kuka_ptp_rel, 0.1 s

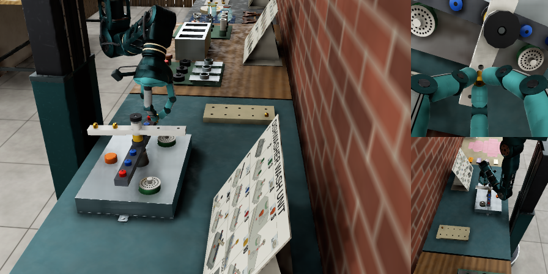R joints 40 -10 131 -32 -96 -134, 238 -207 1008, 0 1 -100, 11 99 1, 8, tips 0 -12 152, 10 6 152, -11 6 152. Torso joints 840. Base. Camera 544 -1183 1504, -15 86 -49, 99 17 0

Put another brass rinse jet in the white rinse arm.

PTP_REL {A1 0.00, A2 -0.08, A3 0.11, A4 -0.01, A5 -0.02, A6 -0.02}
GRIP(0.0)
